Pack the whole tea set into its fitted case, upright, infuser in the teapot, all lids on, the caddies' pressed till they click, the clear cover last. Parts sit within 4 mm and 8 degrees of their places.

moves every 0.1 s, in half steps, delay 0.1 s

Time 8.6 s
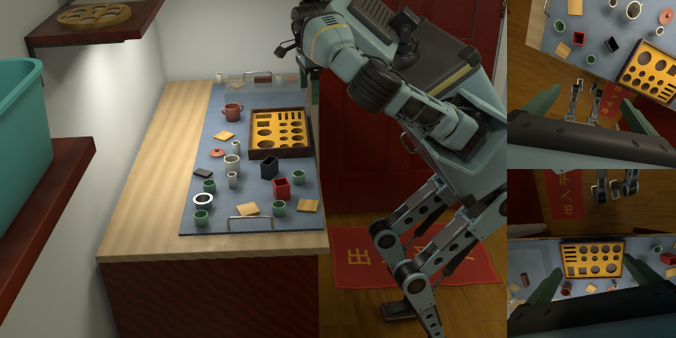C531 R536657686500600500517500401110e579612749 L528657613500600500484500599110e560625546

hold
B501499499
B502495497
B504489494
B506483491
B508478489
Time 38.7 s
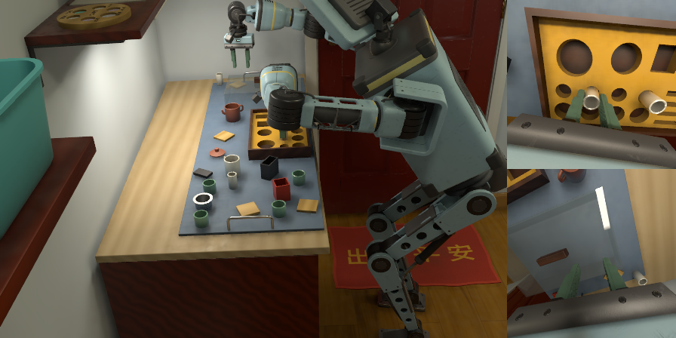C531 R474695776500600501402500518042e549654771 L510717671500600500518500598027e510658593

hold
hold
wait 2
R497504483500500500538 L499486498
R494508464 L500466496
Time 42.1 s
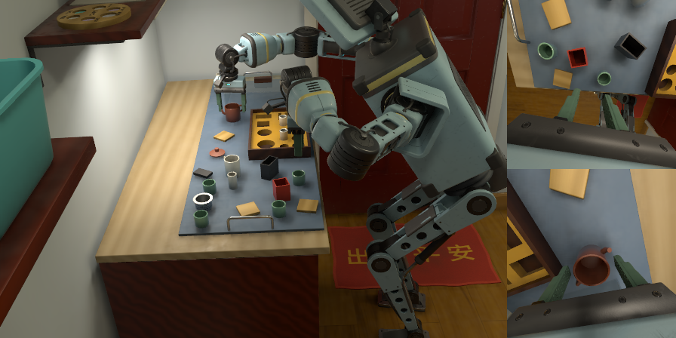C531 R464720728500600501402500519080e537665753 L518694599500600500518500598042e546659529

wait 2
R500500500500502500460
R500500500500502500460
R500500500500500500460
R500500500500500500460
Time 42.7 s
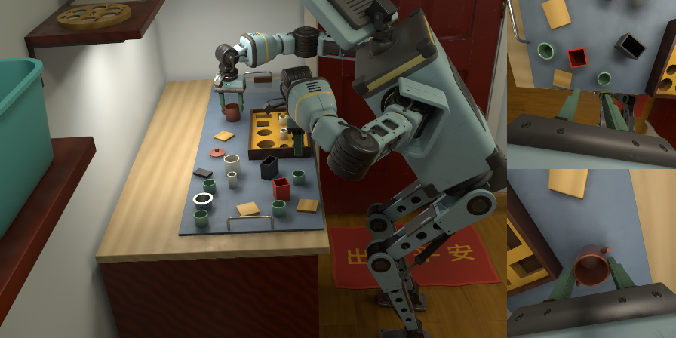C531 R464720728500600501402500520057e537665753 L518694599500600500518500598042e546659529

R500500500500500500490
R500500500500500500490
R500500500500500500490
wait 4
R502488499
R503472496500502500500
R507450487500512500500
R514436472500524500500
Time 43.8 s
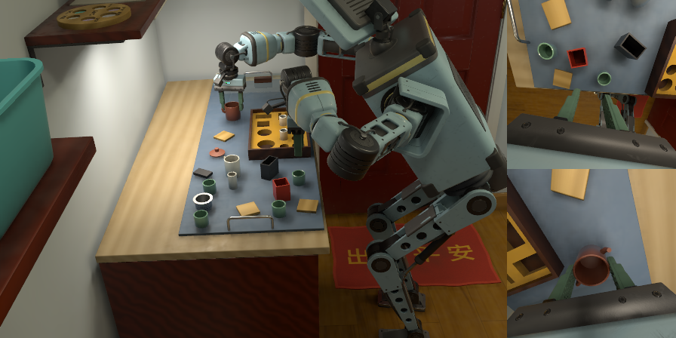C531 R464717728500600501402499521057e537664753 L518694599500600500518500598042e546659529

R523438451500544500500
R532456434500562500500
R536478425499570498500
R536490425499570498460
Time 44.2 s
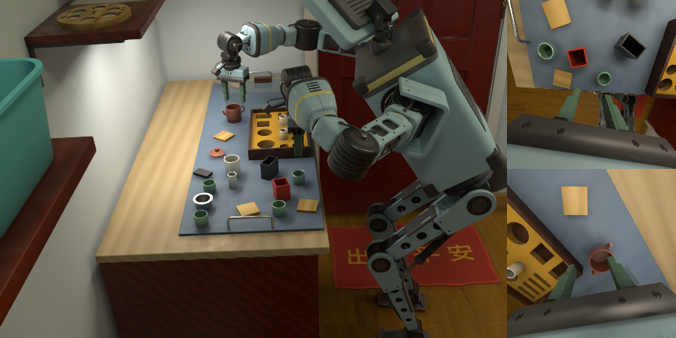C531 R469705718500600501413499550054e538657752 L518694599500600500518500598042e546659529

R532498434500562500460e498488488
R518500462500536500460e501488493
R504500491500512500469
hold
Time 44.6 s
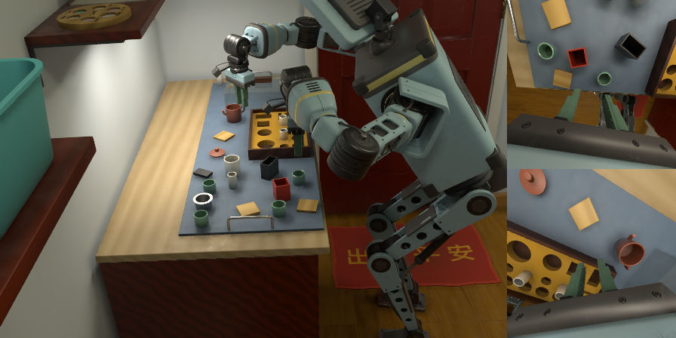C531 R475704705500600501440499580016e537655749 L518694599500600500518500598042e546659529

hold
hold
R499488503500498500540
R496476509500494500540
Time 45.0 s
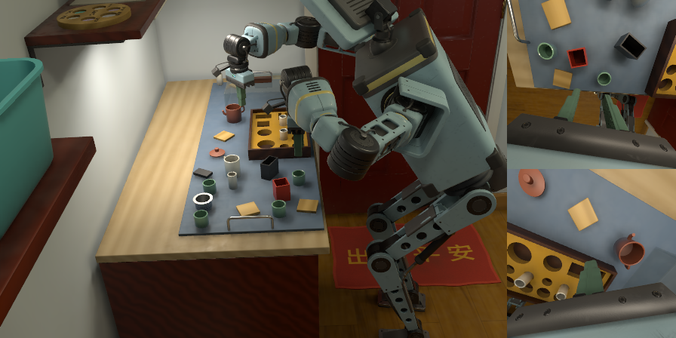C531 R475704705500600501441499581000e537655749 L518694599500600500518500598042e546659529

R486478528500480500540
R476492550500466500540
R468514569500454500540
R464532575500450500533
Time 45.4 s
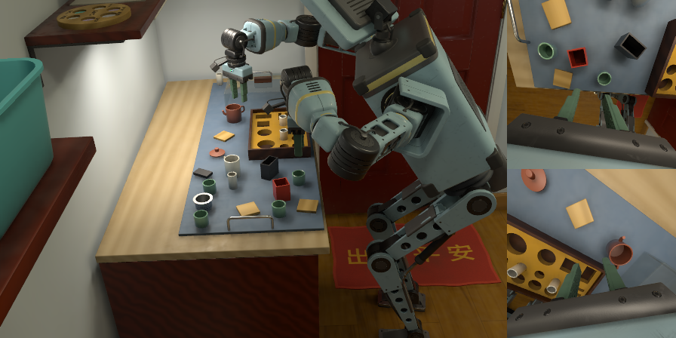C531 R472700711500600501430499572047e538654750 L519694599500600500518500598042e546659529

R470540565500456500500
R478536547500468500500
R487528526500482500500
R494518510500492500500
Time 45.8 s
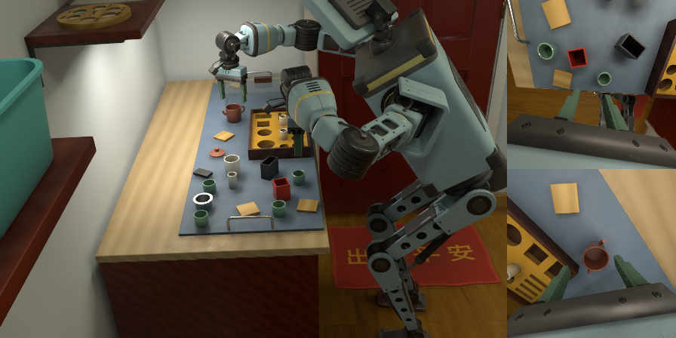C531 R466708725500600501412500547080e537659752 L518694599500600500518500598042e546659529

R499510503
hold
hold
hold
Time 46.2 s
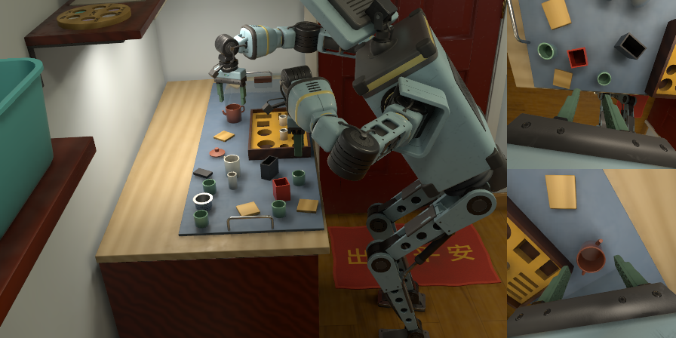C531 R465710726500600501410500543080e537660752 L518694599500600500518500598042e546659529

hold
R502512499500498500500
R502528499
R502538499500498500500
R500538500
R500530500
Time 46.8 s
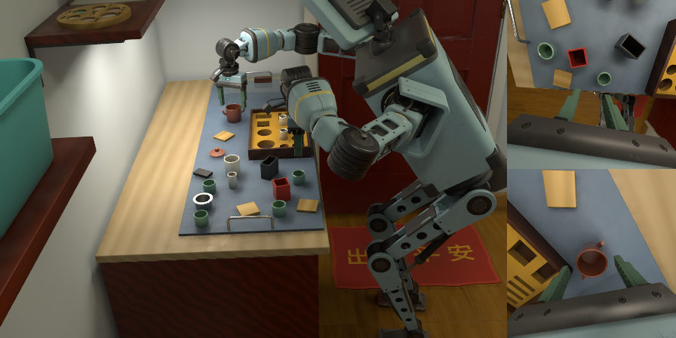C531 R465715726500600501409500542080e537662753 L518694599500600500518500598042e546659529

R500518500
R500508500
R500504500
hold
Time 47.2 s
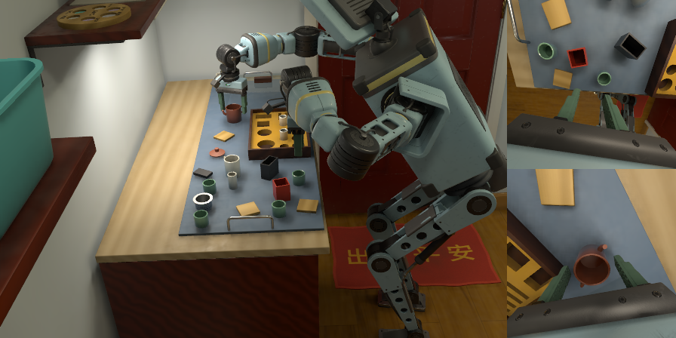C531 R465719726500600501409500542080e537665753 L518694599500600500518500598042e546659529

hold
hold
R500500500500500500460
R500500500500500500460
R500500500500500500460
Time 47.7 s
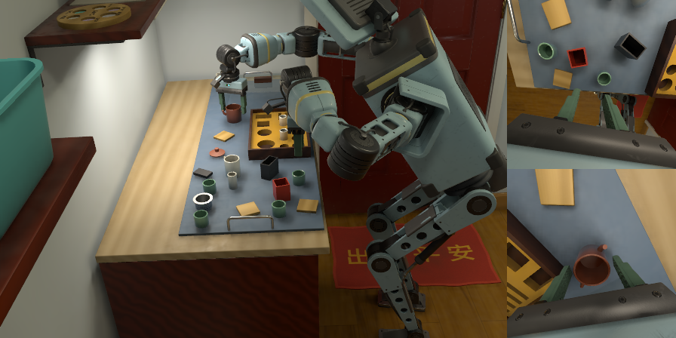C531 R465720726500600501409500542068e537665753 L518694599500600500518500598042e546659529

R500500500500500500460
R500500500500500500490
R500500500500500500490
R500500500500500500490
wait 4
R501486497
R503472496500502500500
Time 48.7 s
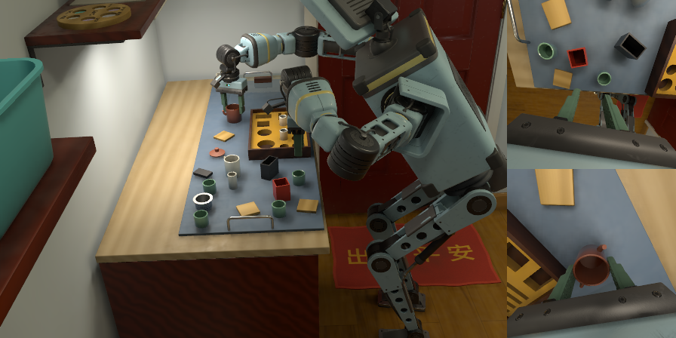C531 R465720726500600501409500542057e537665753 L518694599500600500518500598042e546659529

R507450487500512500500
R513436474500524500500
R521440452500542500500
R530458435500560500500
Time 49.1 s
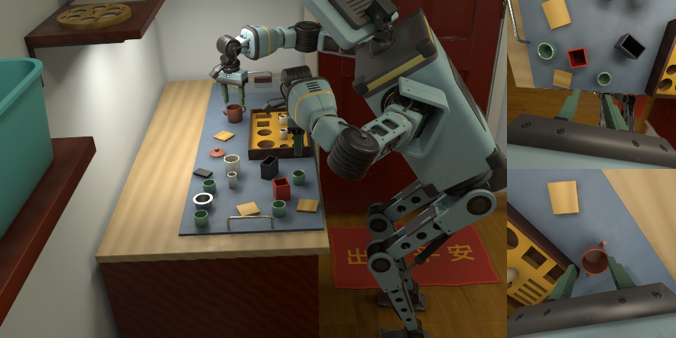C531 R467708722500600501416499554058e538660753 L518694599500600500518500598042e546659529

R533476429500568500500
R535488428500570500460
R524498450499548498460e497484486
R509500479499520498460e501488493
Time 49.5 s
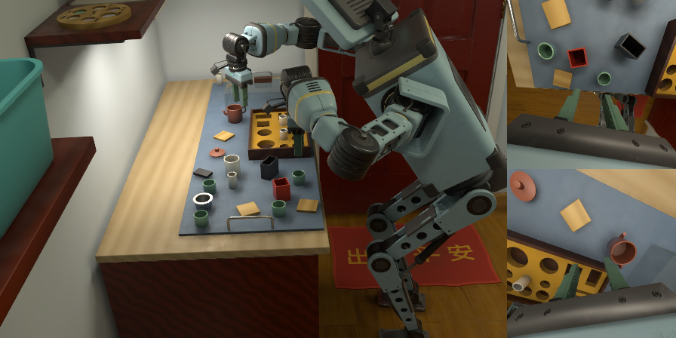C531 R474704707500600501450499587038e537656750 L518694599500600500518500598042e546659529

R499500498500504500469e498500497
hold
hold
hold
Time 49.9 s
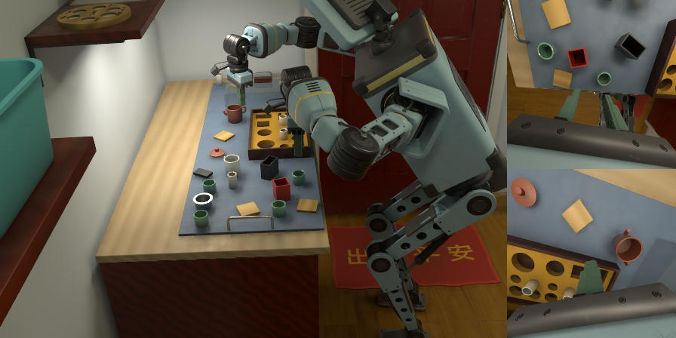C531 R474704706500600501454499589000e537655749 L518694599500600500518500598042e546659529

R499488503500500500540
R496478509500496500540
R487480530500488500540
R478494551500482500540
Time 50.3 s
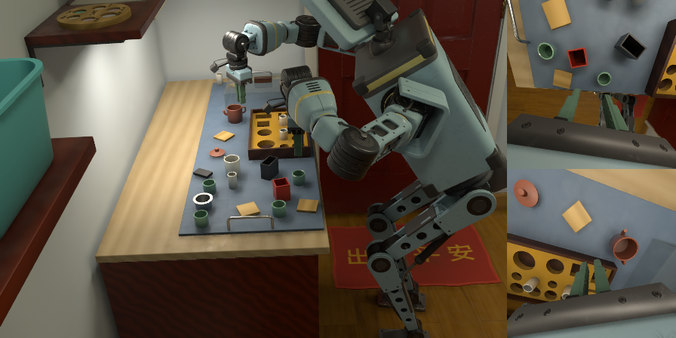C531 R474701706500600501453499588011e537654749 L518694599500600500518500598042e546659529

R472514564500478500540
R471532567500476500540
R474538556500478500500
R482536542500484500500
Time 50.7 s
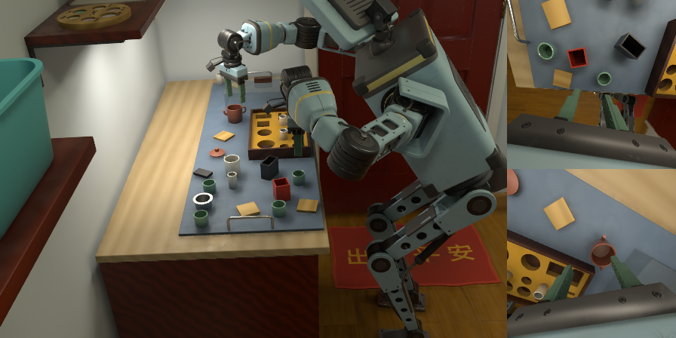C531 R468705721500600501438499578076e538656752 L518694599500600500518500598042e546659529

R490528524500492500500
R495520512501496502500
R497510504
hold
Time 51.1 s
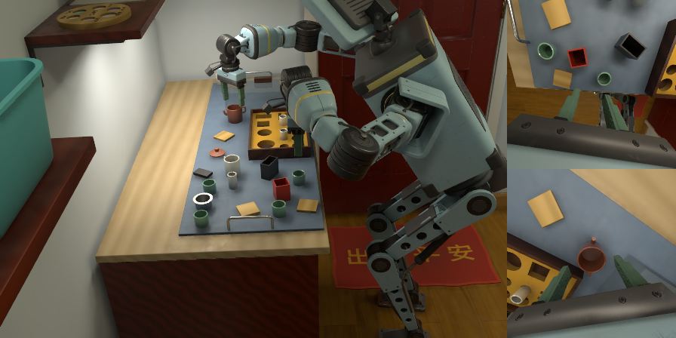C531 R466710725500600501433499574080e538660753 L518694599500600500518500598042e546659529

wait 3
R500510500
R502522499
R502536499499498498500
R500542500
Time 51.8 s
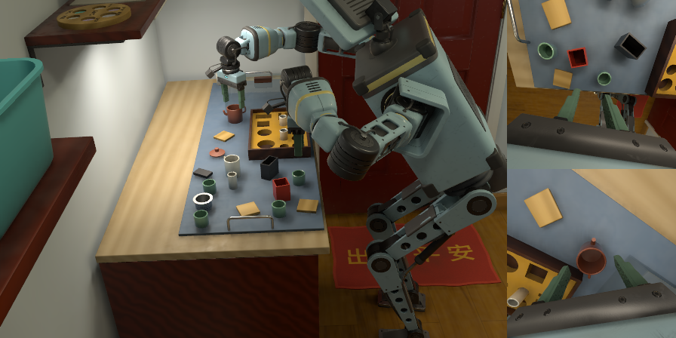C531 R466713725500600501433499574080e538661753 L518694599500600500518500598042e546659529

R499540498
R500534500
R500524500
R500516500
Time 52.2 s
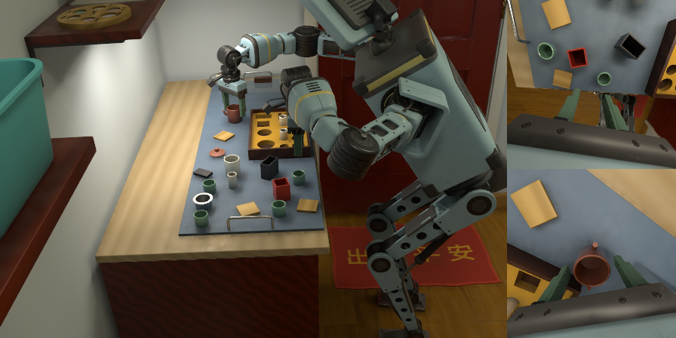C531 R466721725500600501432500574080e537665754 L518694599500600500518500598042e546659529

hold
hold
hold
hold
hold
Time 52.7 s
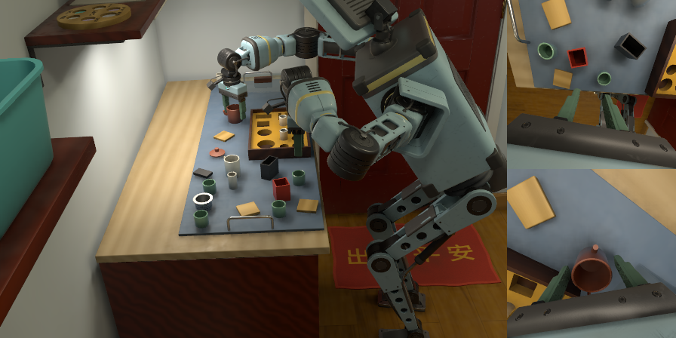C531 R466723725500600501432500574080e537666754 L518694599500600500518500598042e546659529

R500500500500500500460
R500500500500500500460
R500500500500500500460
R500500500500500500460
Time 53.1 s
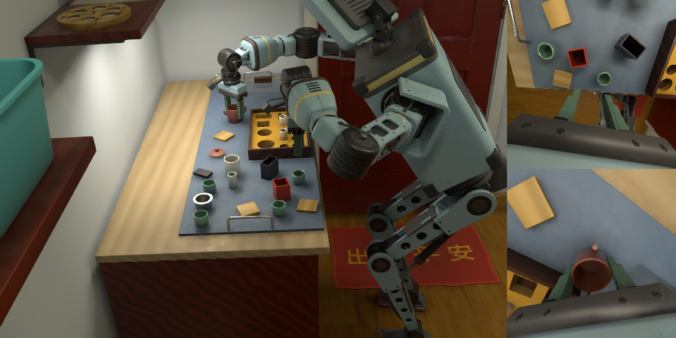C531 R466723725500600501432500574058e537666754 L518694599500600500518500598042e546659529

R500500500500500500490
R500500500500500500490
R500500500500500500490
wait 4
R500488500
R501472497500504500500
R505450488500512500500
R511438475500522500500
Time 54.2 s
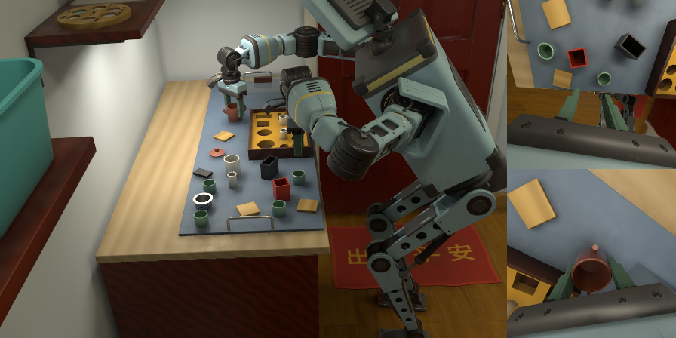C531 R466720725500600501433500574058e537665754 L518694599500600500518500598042e546659529

R522442453501540502500
R530456435500558500500
R533474429500566500500
R532488427500568500500
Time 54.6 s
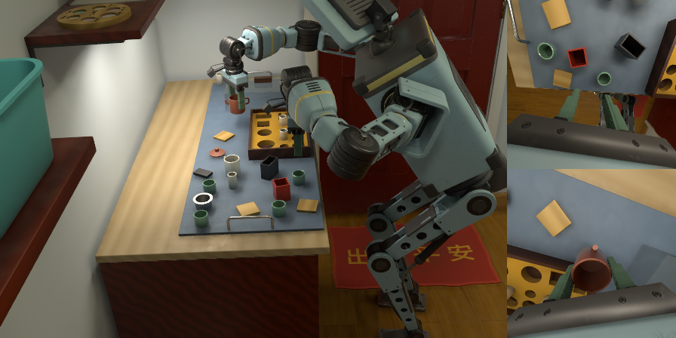C531 R471709715500600501457499590058e538659752 L518694599500600500518500598042e546659529

R532496427500568500500e494482478
R532498427499568498500
R533498429500568500500
R532498427500568500500
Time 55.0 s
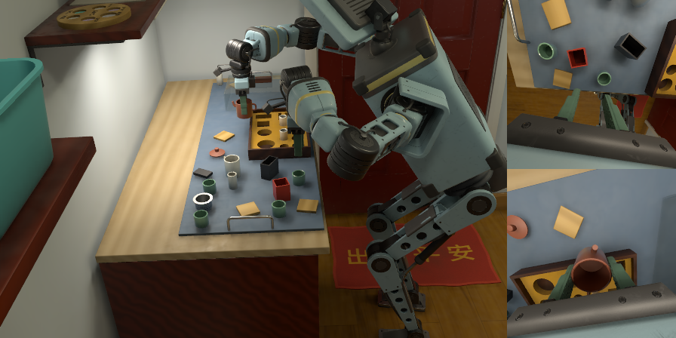C531 R477707700500600501506499600058e537655748 L518694599500600500518500598042e546659529

R533498429500568500500
R532498427500568500500
R532498427500568500500
R532500427498568501500
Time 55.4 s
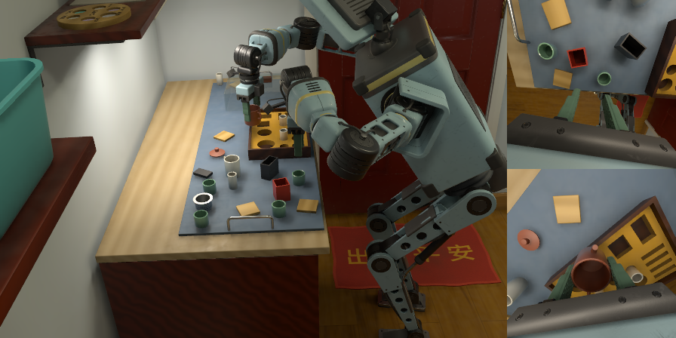C531 R484707684500600501553499585058e535653741 L518694599500600500518500598042e546659529

R531504429498568501500
R531512432500564500500
R524524445500552500500
R519534460500540500500
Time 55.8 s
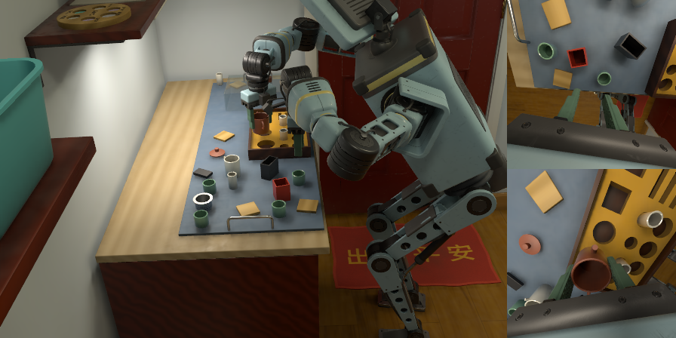C531 R490707670499600501584500554058e534651732 L518694599500600500518500598042e546659529

R511532478499524498500
R504522491
hold
R500502500
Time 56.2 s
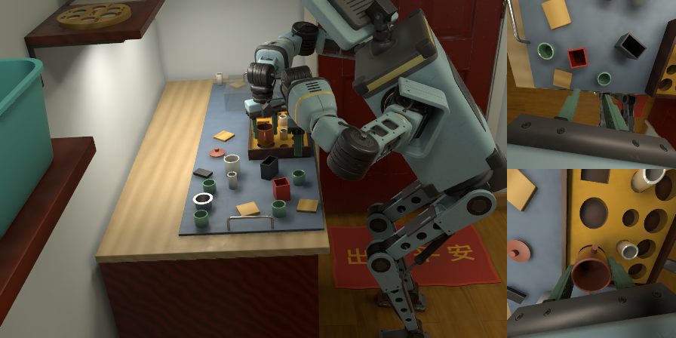C531 R494714663500600501595500531058e533654728 L518694599500600500518500598042e546659529

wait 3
R500500500
R500502500499502503500
R502506499
R502508499
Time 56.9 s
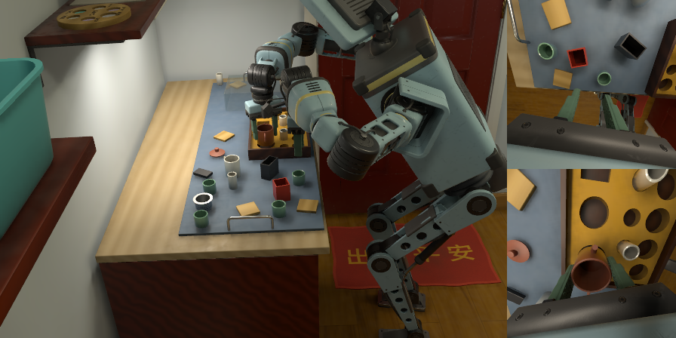C531 R494715663500600501595500532057e533654729 L518694599500600500518500598042e546659529

R500510500
R500512500
R500512500
R500512500
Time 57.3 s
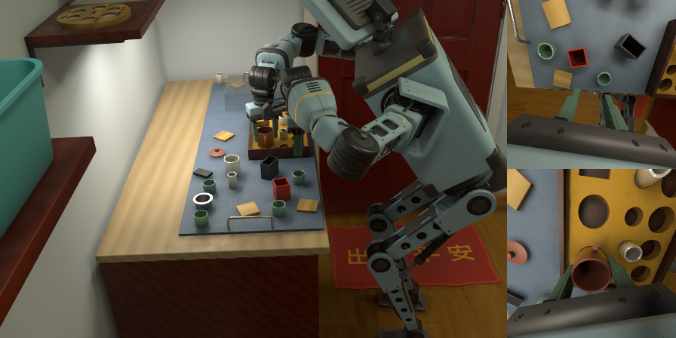C531 R494717662499600500595501531057e533655729 L518694599500600500518500598042e546659529

R500510500
R500510500
R500510500
R500510500
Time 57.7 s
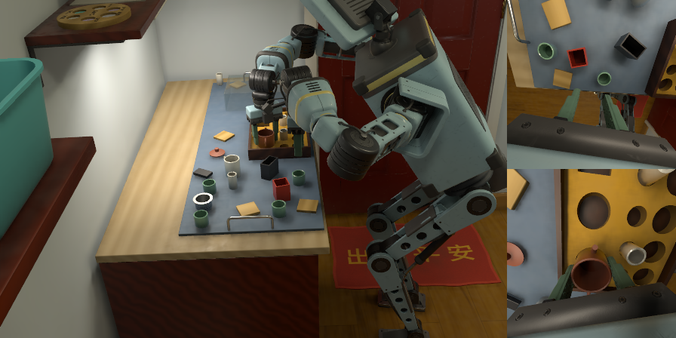C531 R494720662499600500595501531057e532656729 L518694599500600500518500598042e546659529

R500508500
hold
hold
R500500500
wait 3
R500500500500500500514
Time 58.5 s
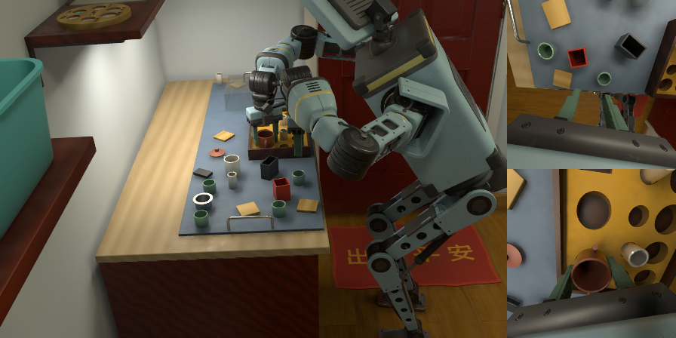C531 R494721662499600500595501531057e532657729 L518694599500600500518500598042e546659529

hold
hold
hold
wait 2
R500486500 L499514507500500500520
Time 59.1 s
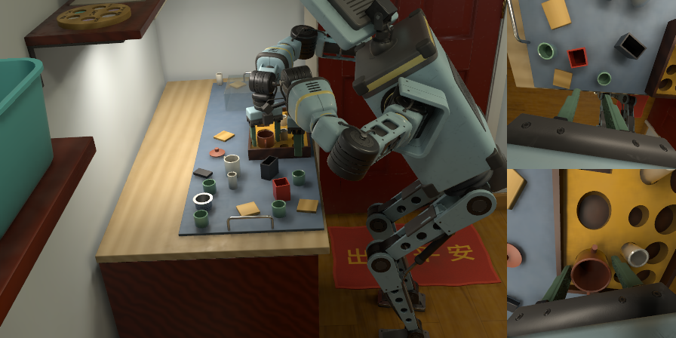C531 R494721662499600500595501531071e532657729 L518694599500600500518500598042e546659529

R499468503 L502530515
R499442514500498500500 L503550526
R501424530500494500500 L503564533
R502422561500486500500 L502568531
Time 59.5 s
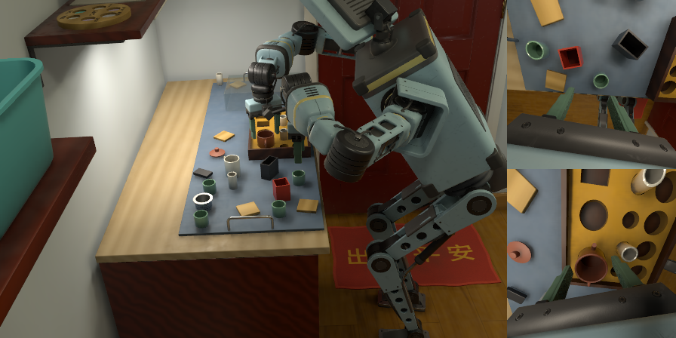C531 R494712664499600500595501532071e533654730 L519702603500600500518500598062e544660530

R501436591499478498500 L500560525
R500458615499472498500 L500542516
R502476625502470499500 L499526507
R501486628502470499500 L501512502
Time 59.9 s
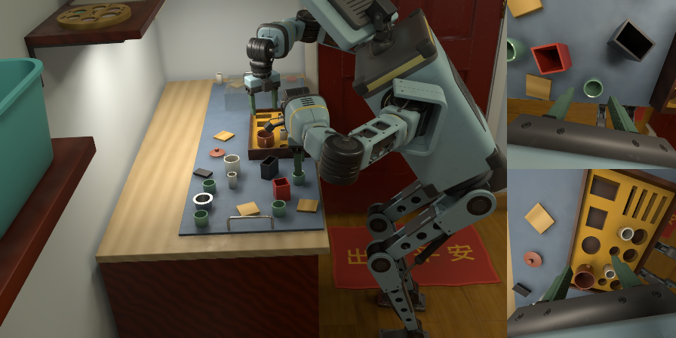C531 R494700685499600500588501548071e538648745 L519713608500600500518500598062e540664533

R501488628502472499500
R501488628500472500500e547502584
R501488628500470500500
R500488626502470499500
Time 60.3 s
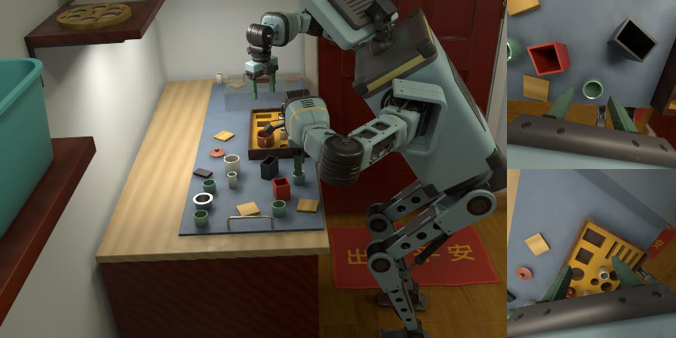C531 R494697713500600500576500566071e547649765 L519714608500600501518499598062e540665533

R500488626502470499500
R499488629502470499500 L499500498
R501488628502470499500
R501488628500470500500e544506542
